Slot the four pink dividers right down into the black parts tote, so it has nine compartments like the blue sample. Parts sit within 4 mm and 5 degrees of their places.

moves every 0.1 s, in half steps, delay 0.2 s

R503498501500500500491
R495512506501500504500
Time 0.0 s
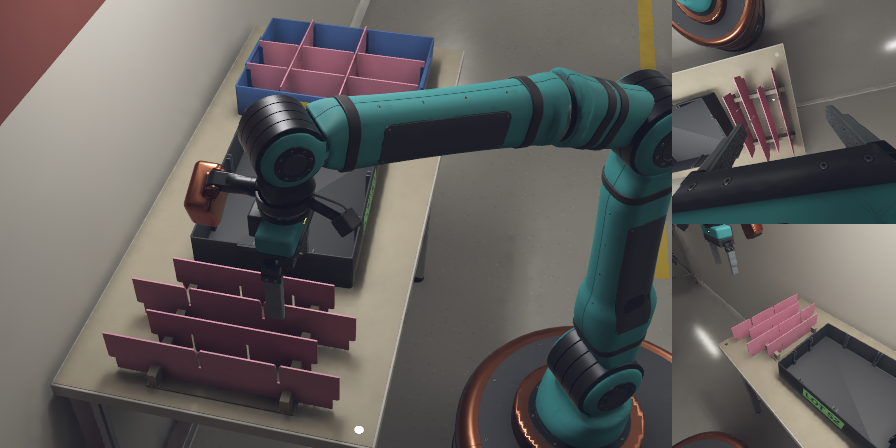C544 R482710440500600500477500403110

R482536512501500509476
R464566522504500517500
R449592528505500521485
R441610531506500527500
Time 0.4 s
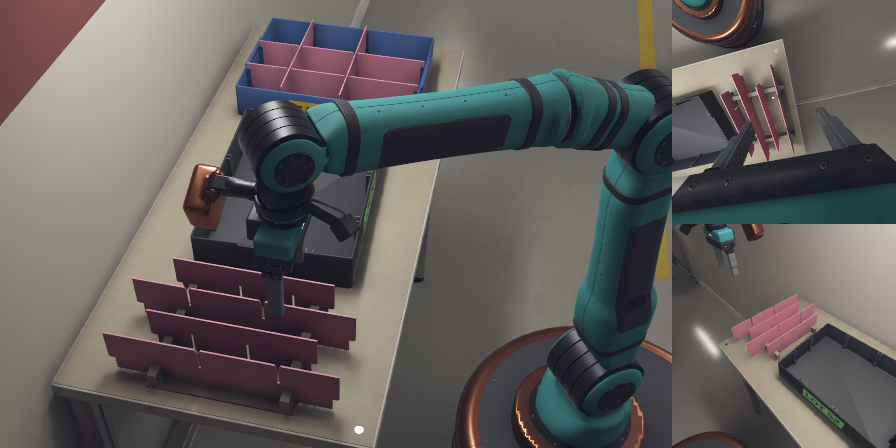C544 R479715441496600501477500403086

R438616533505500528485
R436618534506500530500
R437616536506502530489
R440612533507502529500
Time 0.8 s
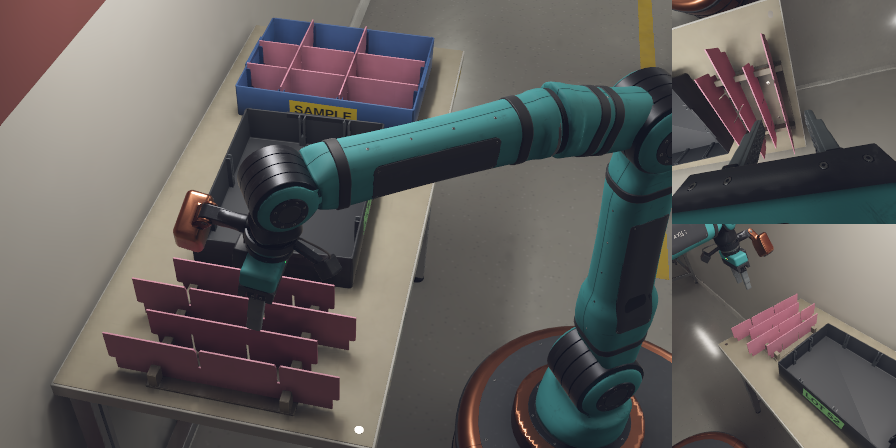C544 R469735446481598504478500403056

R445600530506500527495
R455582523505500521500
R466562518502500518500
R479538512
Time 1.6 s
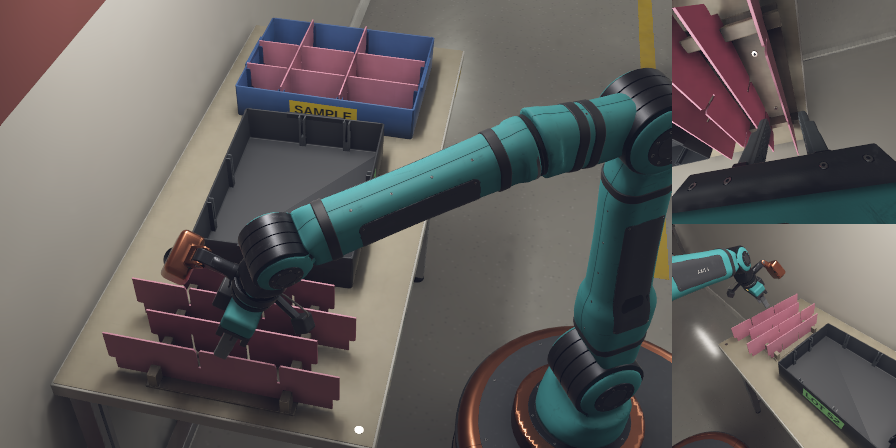C544 R456758453463592509477500403040

hold
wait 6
R504494502
hold
hold
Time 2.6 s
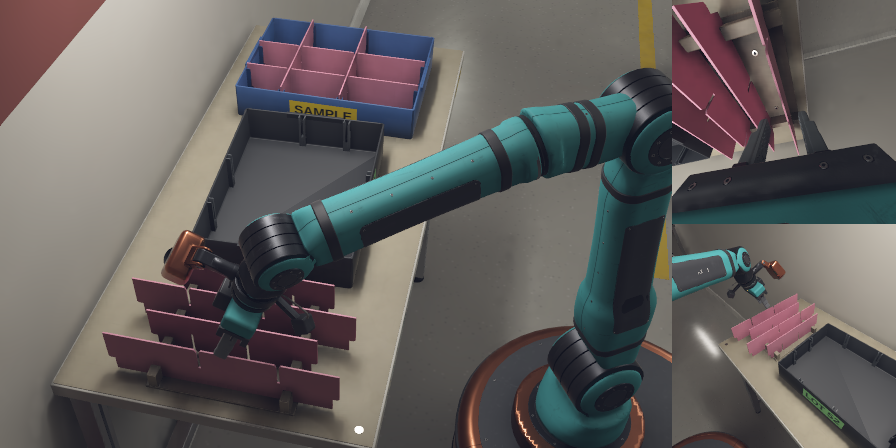C544 R456759453462592509477500403040

hold
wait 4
R497522502
R489546502
R479572505
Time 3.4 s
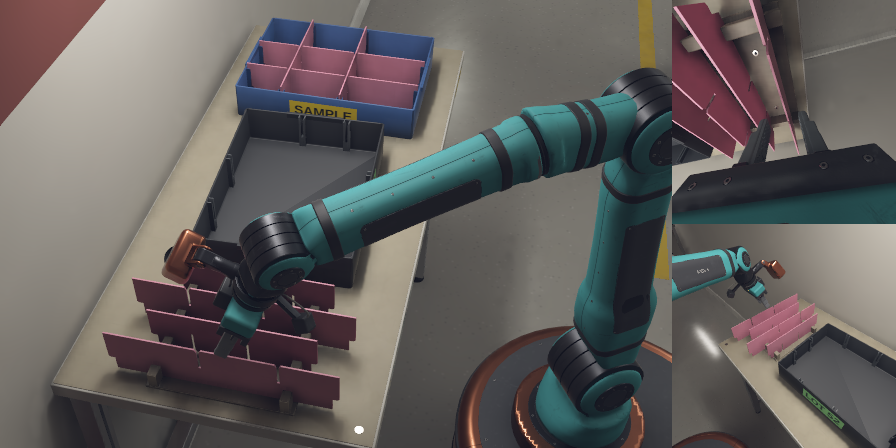C544 R456758453462592509477500403040

R475578505
R476570507
R480556506
R486538505
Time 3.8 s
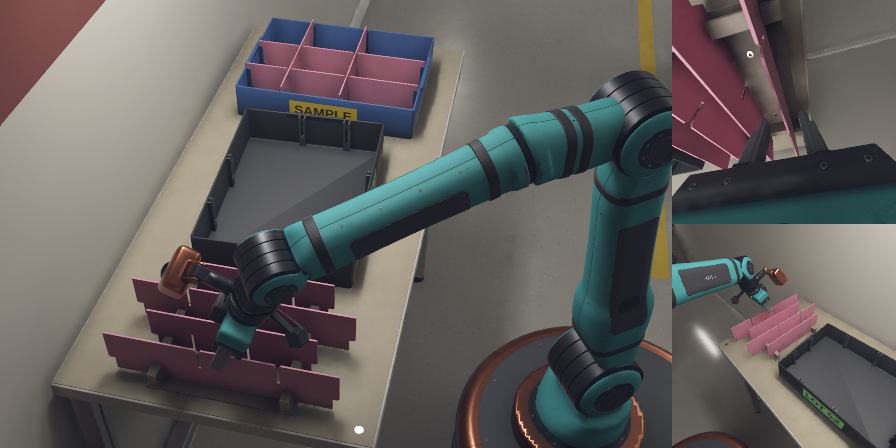C544 R452770454463592509477500403040

R491524504
hold
hold
hold
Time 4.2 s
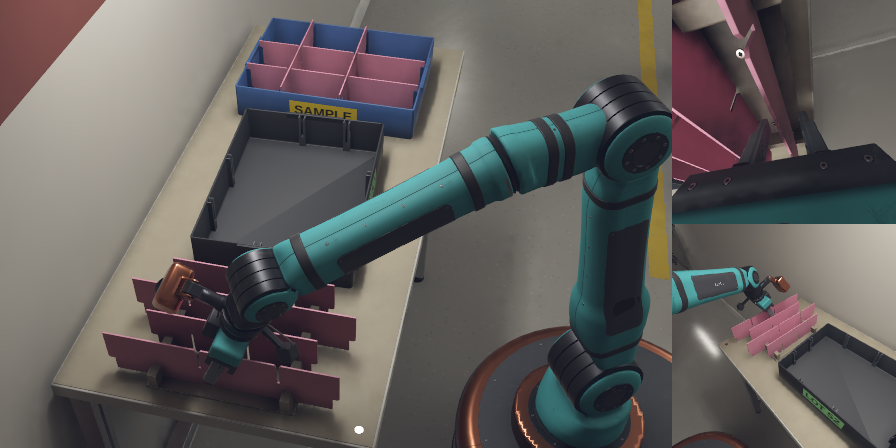C544 R449777454462592509477500403040

R503496501500500500460
hold
hold
R501498502
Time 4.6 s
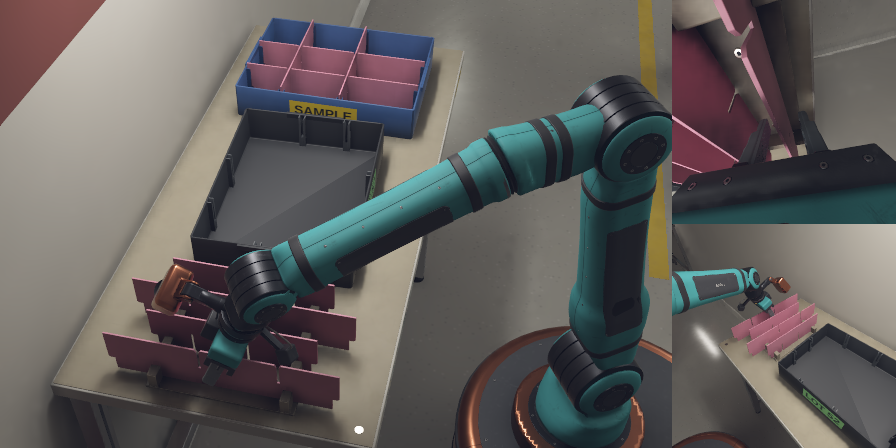C544 R449777454462592509477500403021

hold
hold
R503476501
R503448501
R504408502
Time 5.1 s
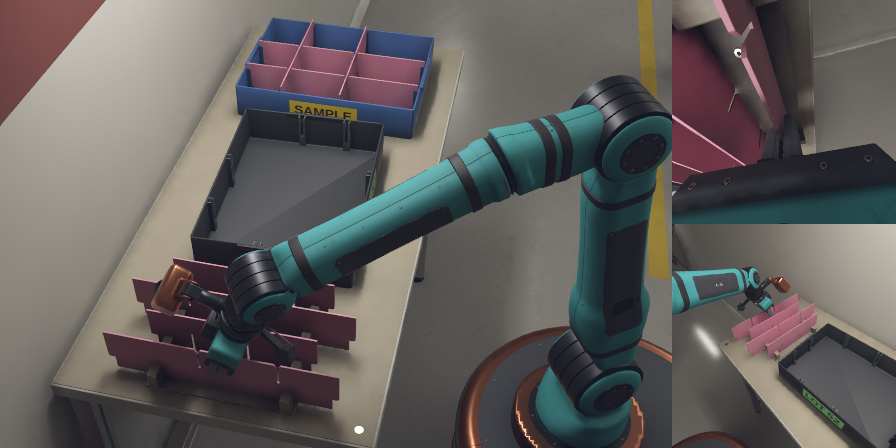C544 R449777454463592509477500403002

R506384508500502500500
R513376530500510500500
R522384557500522500500
R535410587501534502500
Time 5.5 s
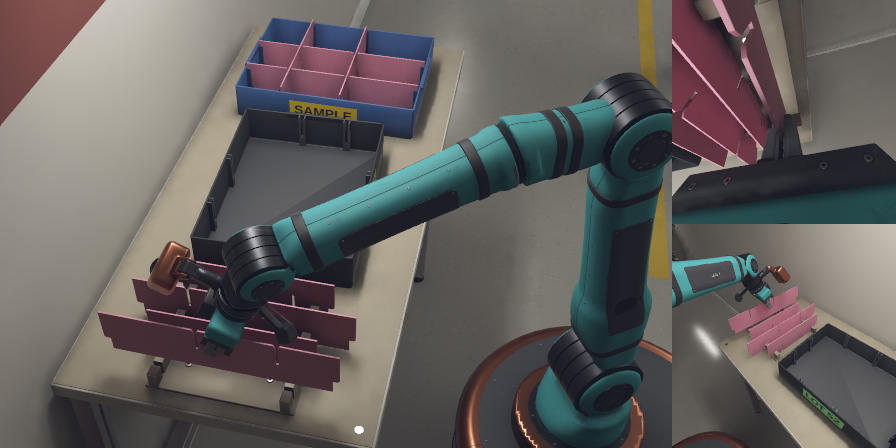C544 R450760456463592510475500403002

R543438606501542502500
R548464617500546500500
R549482622500548500500
R552496622502548499500
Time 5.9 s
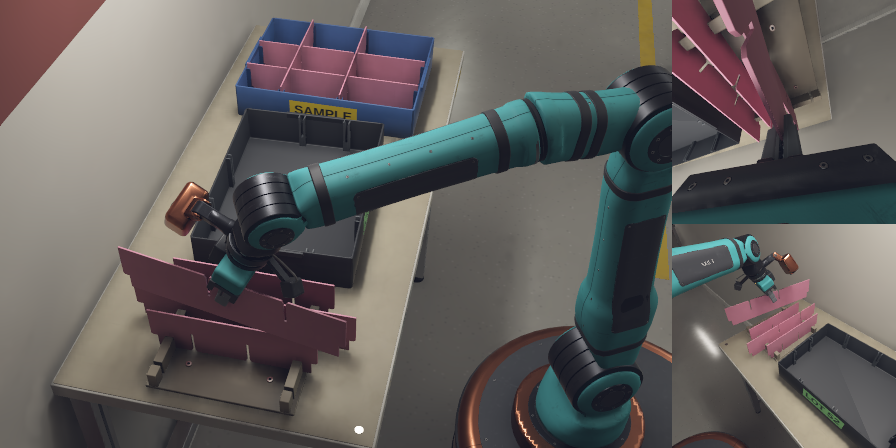C544 R456748471465592517455499411002

R552504622502548499500
R553506621502548499500
R551506620502548499500
R552508619502548499500
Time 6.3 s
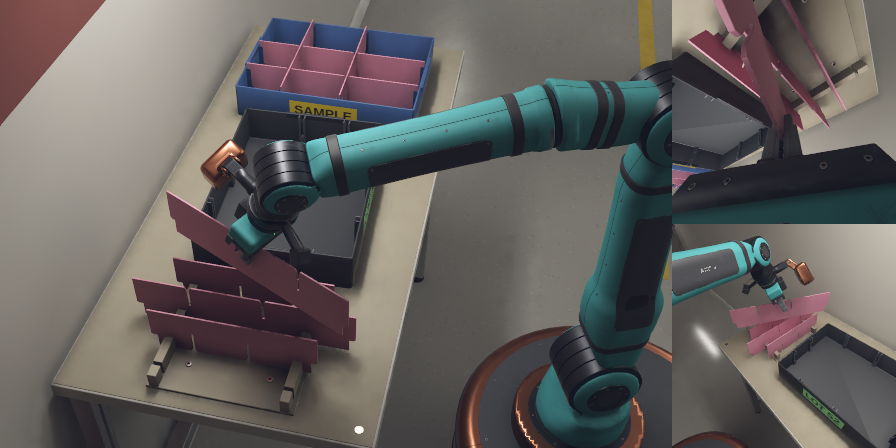C544 R465748492471592526432499427002

R553506621502548499500
R553508621502548499500
R552508619502548499500
R552508619502548499500
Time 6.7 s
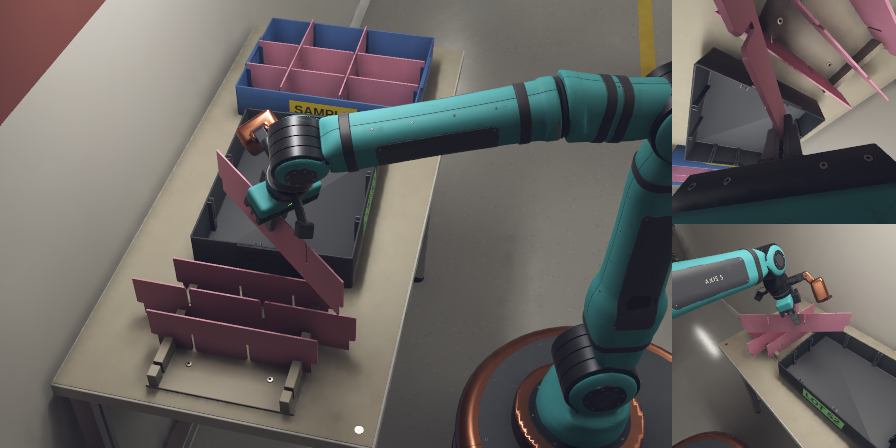C544 R473749512480592532414499449002

R554508618502548499500
R554508618502548499500
R553508617502548499500
R553508617502548499500
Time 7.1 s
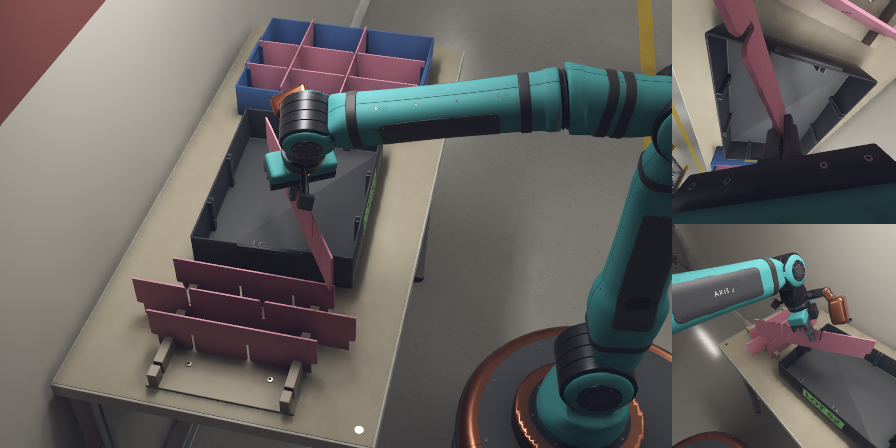C544 R482751532490593537403500475002

R553508617502548499500
R549506607502544499500
R544506596502540499500
R535504576502532499500
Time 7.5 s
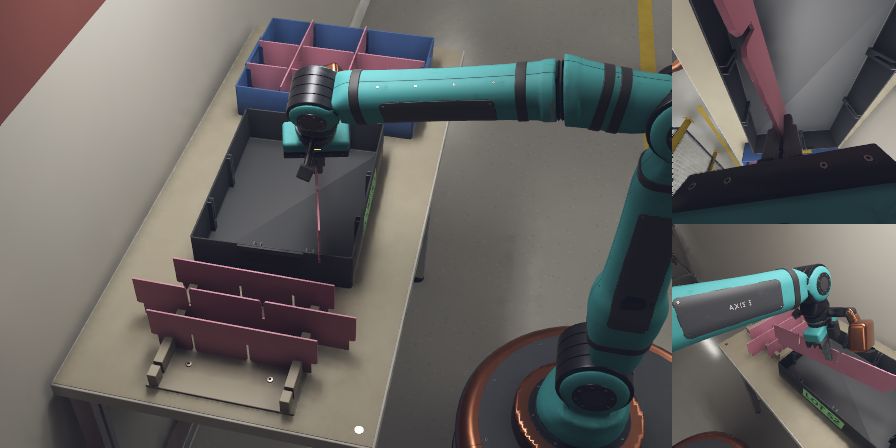C544 R491752551501593538400500502002

R526502555502524499500
R517502532
R509500513
hold
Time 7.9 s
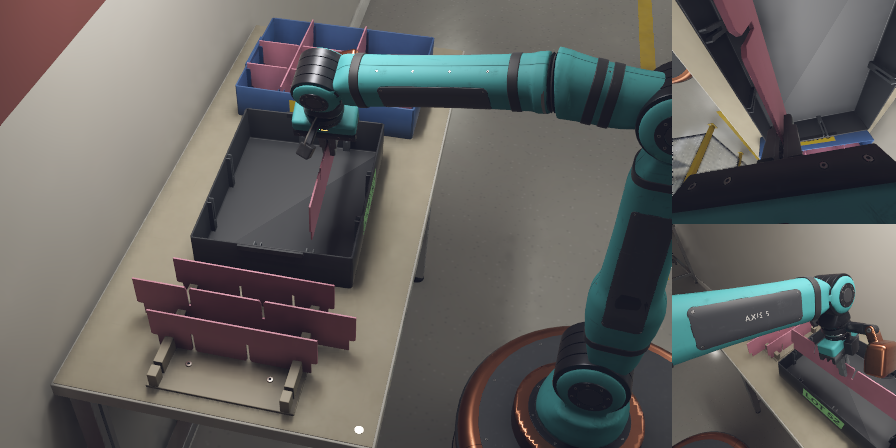C544 R495753562507592537402500518002

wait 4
R501498497
hold
hold
R502498499
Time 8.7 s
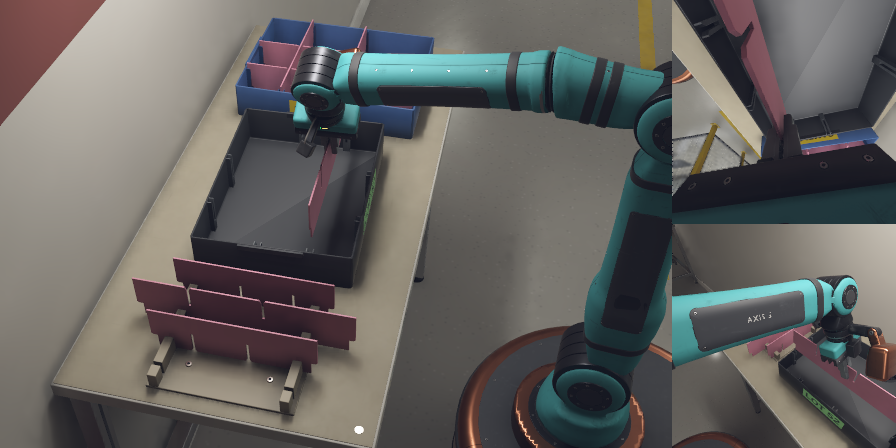C544 R496753562507592538402500518002

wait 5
R501506497498500501500
R499514496497500502500
R499526496495500503500
R501536497494500502500
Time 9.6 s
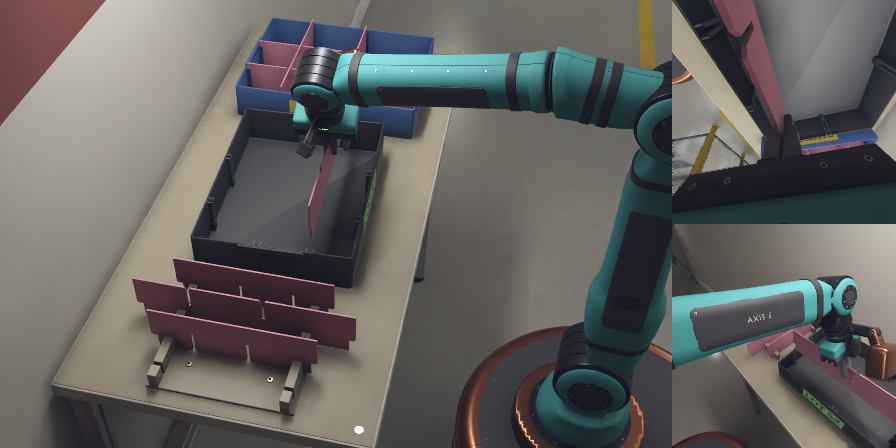C544 R496754562507593537402500518002

R502542499
R502544499
R502536499
R502526499
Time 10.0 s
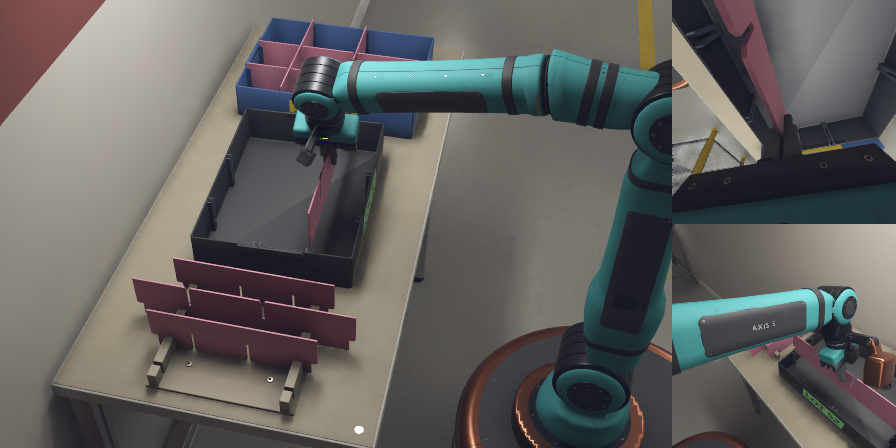C544 R495761562507594534402500518002

R502516503501500502500
R503510505503500501500
R503508505504500499500
R503510501506500498500
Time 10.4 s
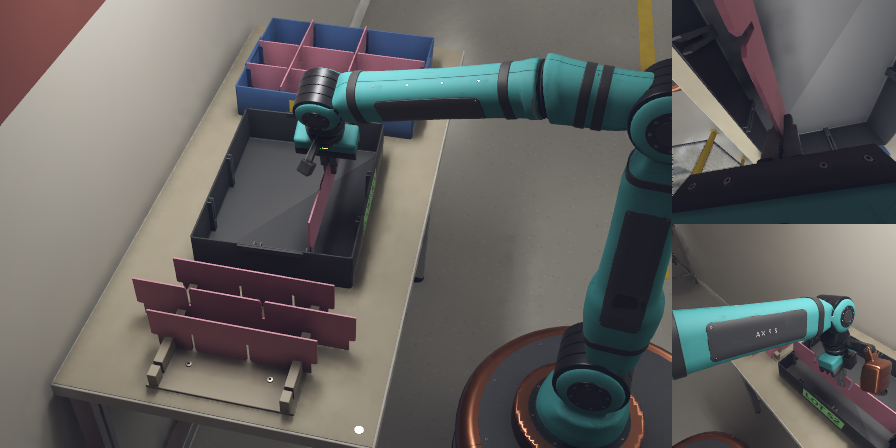C544 R495766563506594535402500518002

R501516497
R501522497
R501530497
R502536496
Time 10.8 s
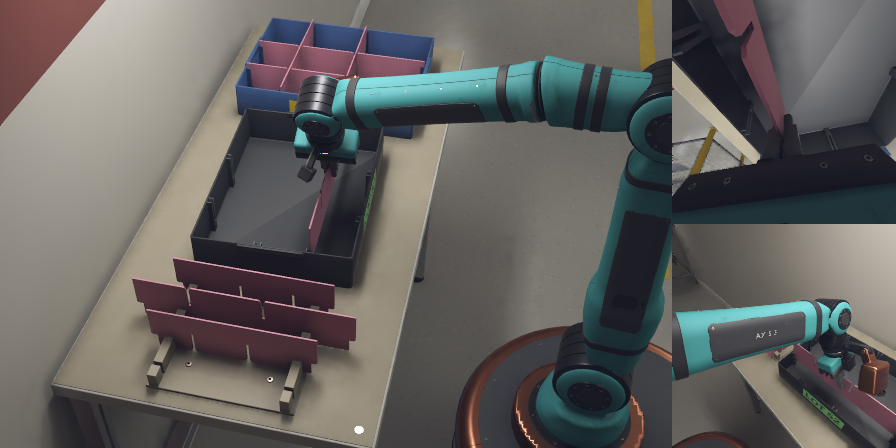C544 R495768563507592537402500518002

R502538496
R502536499501500502500
R502530499
R502522499
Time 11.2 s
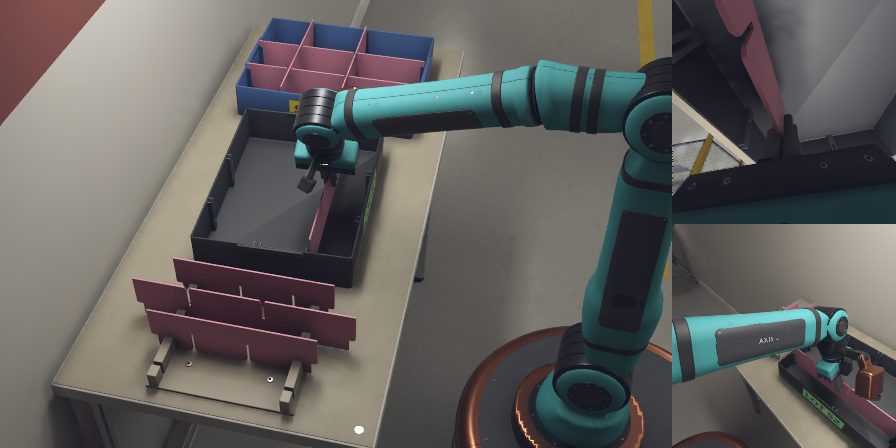C544 R495775562507592537402500518002

hold
R502504499
hold
hold
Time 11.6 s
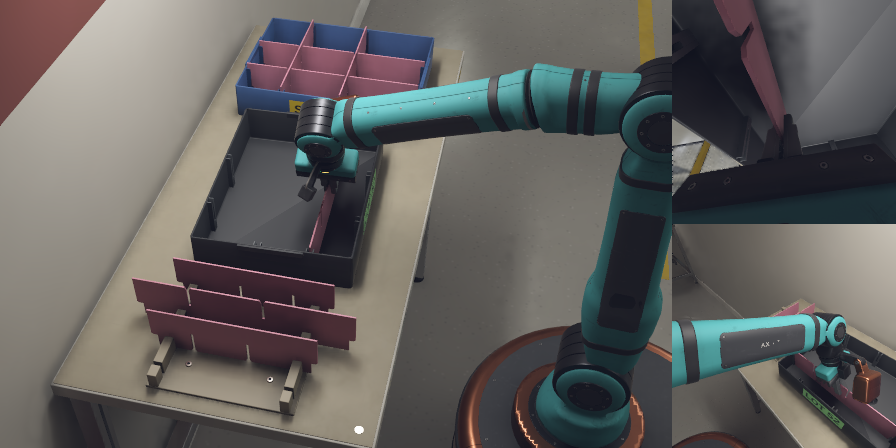C544 R495778562506592538402499518002

R502500499500500500514
hold
hold
hold
hold
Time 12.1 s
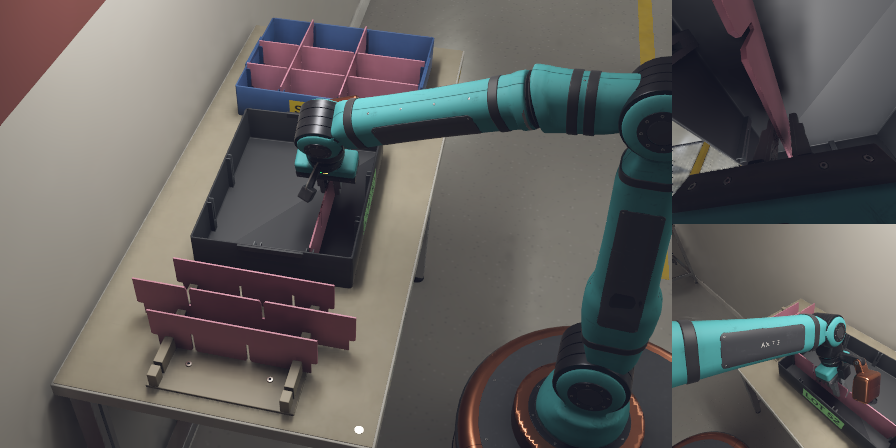C544 R495778562506592538402499518016

hold
R502468499500500500508
R501440497500498500519
R496408483497492499500
R489398466494482499503
R478412443493470497500
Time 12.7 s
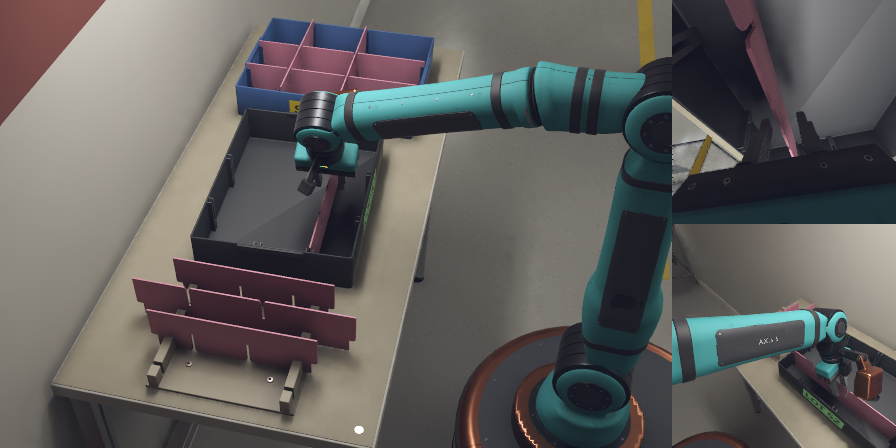C544 R495770562506592538401500517035

R473436424491460497500
R468464413491454497500
R466478412491454497500
R465488410492452498500
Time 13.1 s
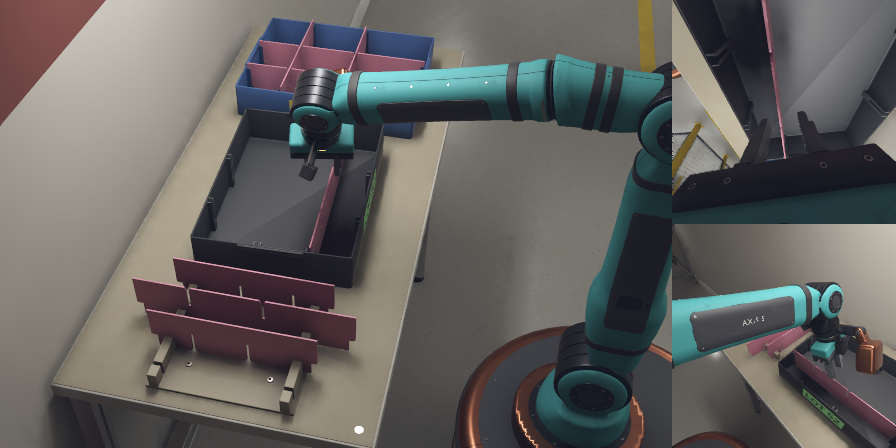C544 R491758551500594534400502496038

R465494410492452498500
R465498410493452500500
R466500412494452502500
R466502412494452502500
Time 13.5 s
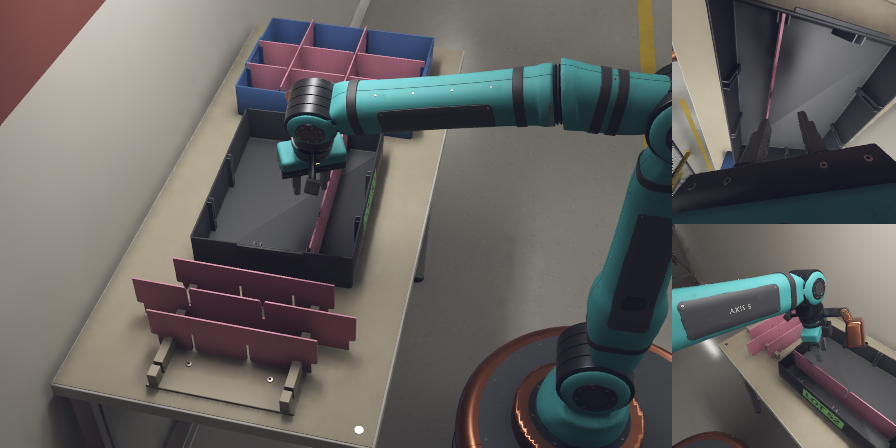C544 R484757536493595529405503468038

R467502409495450503500
R467502409495450503500
R467500409496452505500
R466500412498452504500
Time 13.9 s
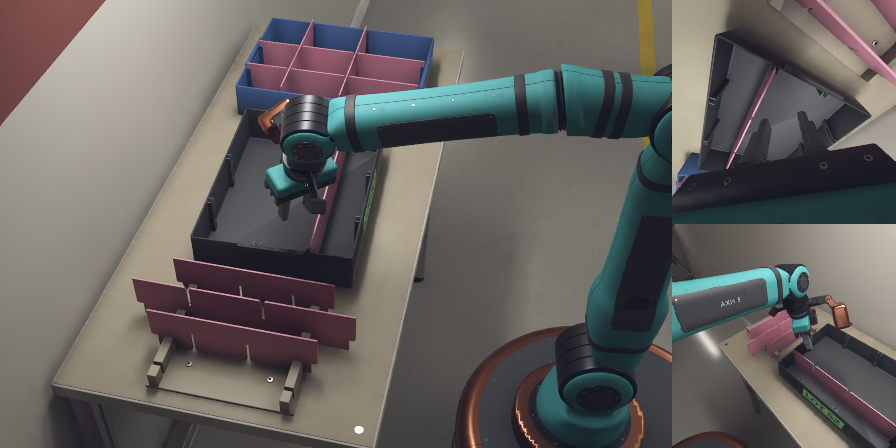C544 R478757520484596524418501443038

R465502410499452506500
R465502410500452507500
R466502412502452506500
R466500412503452508500
